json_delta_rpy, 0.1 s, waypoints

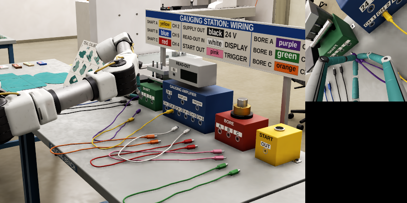R 704 305 941, 56 33 -76, -63 -41 -65, 7, tips 0 -7 197, 10 4 199, -11 4 199. Base. Camera 43 -1383 1447, 38 88 -28, 92 -40 -1

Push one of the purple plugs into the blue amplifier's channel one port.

{"arm": {"position": {"x": 21.6, "y": -71.0, "z": -27.5}, "rotation": {"roll": 2.9, "pitch": -4.4, "yaw": -15.4}, "grip": 0.07, "thumb": {"thumb_x": 0.0, "thumb_y": 9.5, "thumb_z": -3.3}, "index": {"index_x": -28.0, "index_y": -6.9, "index_z": -12.0}, "middle": {"middle_x": 28.0, "middle_y": -7.9, "middle_z": -12.0}}, "base": {"forward": -0.1, "left": 0.0, "turn_left": 0.0}}
